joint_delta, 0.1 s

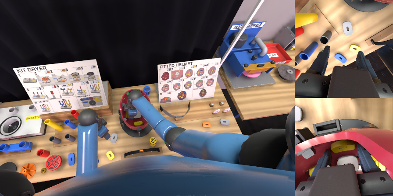R joints -29 18 61 12 -73 -65, 478 54 73, 1 23 -97, 100 1 1, 63. L joints -3 -15 120 0 -105 -43, 340 201 183, -1 0 -100, -72 -70 1, 65. Torso joints 837. Base. Head -8 61. Camera 96 -7 964, 48 -7 -88, -14 -99 0

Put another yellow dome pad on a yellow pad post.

R501499505496495500505 L499498498496504495500 B500500500 E500500
